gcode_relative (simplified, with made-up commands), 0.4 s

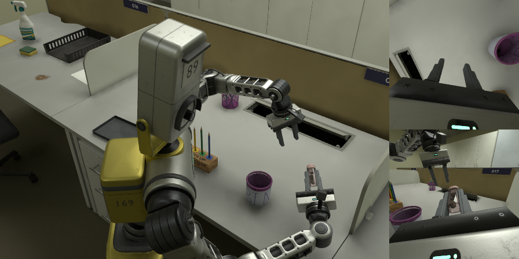R 492 111 183, 14 97 18, 95 -19 26, 21. L 461 295 189, 26 -3 -97, -93 -27 -24, 46. Base. Camera 102 -787 1053, 2 81 -59, 100 -5 -4

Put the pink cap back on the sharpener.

T1 G91 G1 X0.0 Y0.0 Z0.0 A0.0 B0.0 C0.0 S12.3
T2 G91 G1 X34.3 Y-87.8 Z5.4 A13.9 B2.2 C-17.9 S46.4
